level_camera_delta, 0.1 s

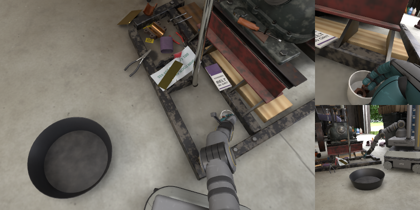R 347 1035 476, -19 85 49, 93 0 36, 39, tips 13 13 105, 18 65 105, 3 65 105. Camera 1084, 2 88 47, 100 -2 0

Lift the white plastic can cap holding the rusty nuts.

R495521506500500500499t500500500i500500500m500500500
